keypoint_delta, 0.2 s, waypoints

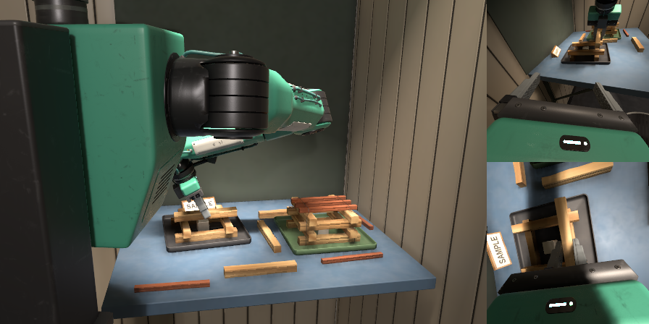R -109 422 1063, 40 90 18, 24 9 -97, 21. L -475 398 1029, 83 24 50, 43 30 -85, 110. Base. Camera 510, 0 25 97, 100 0 0

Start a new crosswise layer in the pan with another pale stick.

R500516500504501482494498522 L501500500499500499499499499 B500500500
